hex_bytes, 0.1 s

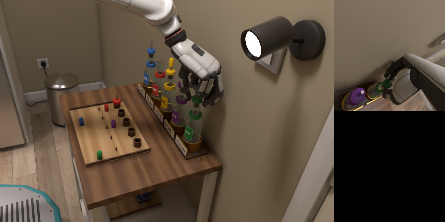R 125 480 788, 1 100 1, 93 0 -37, 37, tips 21 35 176, 37 92 178, 11 93 177, -14 60 81, -31 58 73. Base. Camera 690, 3 56 83, 100 -5 0

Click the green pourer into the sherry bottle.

800800800800800800A4A80C8228007F08058007F27EF7FF8027EB8428037FD7EC800800800
